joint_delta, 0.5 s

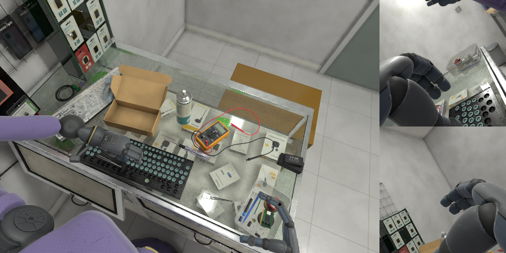R joints 40 19 -6 121 -93 60 -134, 444 -89 328, -24 96 -12, 89 27 37, 83, tips 17 -11 104, 26 92 107, 7 92 107. L joints 44 105 -49 135 149 -25 -63, 360 283 163, 21 -38 -90, -52 74 -43, 40, tips 16 -12 106, 26 -68 107, 7 -68 107. Torso joints 342. Camera 277 -20 855, 38 32 -87, 70 -72 4

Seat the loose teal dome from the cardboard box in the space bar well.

done
